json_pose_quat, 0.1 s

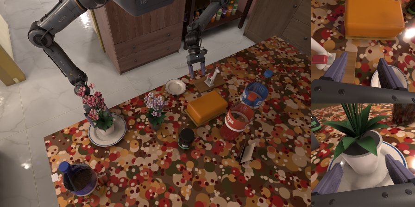R 238 -480 54, 91 5 -40, 5 -100 0, 94. L 336 131 133, 59 -16 -79, -26 -96 0, 66. Base. Camera 849 -533 942, -49 33 -81, 58 82 -1
{"right": {"position": [0.238, -0.480, 0.054], "rotation": [0.014, -0.837, -0.021, -0.546], "gripper": 0.094}, "left": {"position": [0.336, 0.131, 0.133], "rotation": [0.044, 0.937, -0.126, 0.323], "gripper": 0.066}, "base": [0.000, 0.000, 0.000]}

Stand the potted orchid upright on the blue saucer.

{"right": {"position": [0.201, -0.482, 0.077], "rotation": [0.014, -0.836, -0.021, -0.548]}, "left": {"position": [0.348, 0.081, 0.127], "rotation": [0.074, 0.911, -0.179, 0.365]}}
